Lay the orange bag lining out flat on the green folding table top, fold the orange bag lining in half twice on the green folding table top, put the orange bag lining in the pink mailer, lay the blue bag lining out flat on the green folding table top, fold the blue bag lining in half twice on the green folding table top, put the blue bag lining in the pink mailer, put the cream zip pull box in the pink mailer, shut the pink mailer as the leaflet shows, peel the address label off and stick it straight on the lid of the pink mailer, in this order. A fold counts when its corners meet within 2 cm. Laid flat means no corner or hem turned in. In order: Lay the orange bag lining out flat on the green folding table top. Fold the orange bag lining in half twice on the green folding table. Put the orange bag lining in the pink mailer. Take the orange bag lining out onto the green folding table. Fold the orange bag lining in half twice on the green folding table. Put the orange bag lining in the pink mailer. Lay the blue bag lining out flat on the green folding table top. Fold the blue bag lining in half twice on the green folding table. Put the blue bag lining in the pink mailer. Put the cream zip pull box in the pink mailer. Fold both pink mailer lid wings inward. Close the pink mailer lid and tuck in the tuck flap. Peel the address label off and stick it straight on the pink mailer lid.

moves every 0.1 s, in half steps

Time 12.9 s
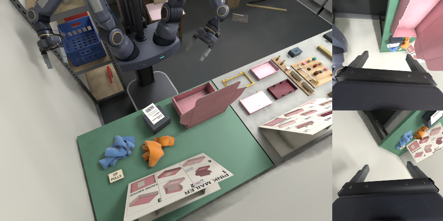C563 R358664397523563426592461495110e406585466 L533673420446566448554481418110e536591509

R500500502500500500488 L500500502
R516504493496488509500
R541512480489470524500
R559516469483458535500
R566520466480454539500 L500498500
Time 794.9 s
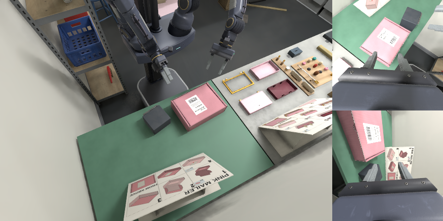C563 R501684384547541421521409465060e446586430 L559680400465574443415500552060e586600502

hold
R498500500 L500500500
hold
hold
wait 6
R500500502
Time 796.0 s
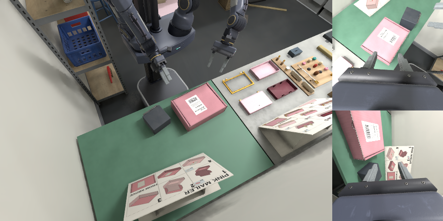C563 R500683384547541421521409465060e445586430 L560679401465575443415500552060e587600504

hold
R500498502
hold
hold
hold
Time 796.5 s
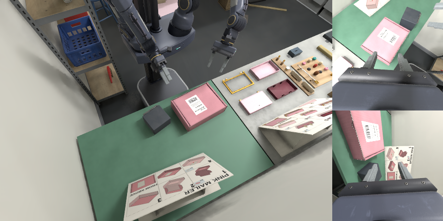C563 R500683384547541421521409465060e445586430 L560679401465575443415500552060e587600504

hold
hold
hold
hold
hold
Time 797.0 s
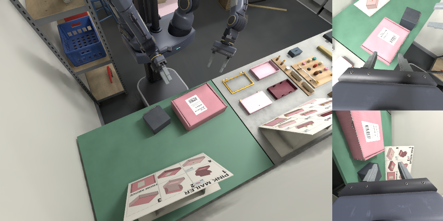C563 R500683384547541421521409465060e445586430 L560679401465575443415500552060e587600504

done
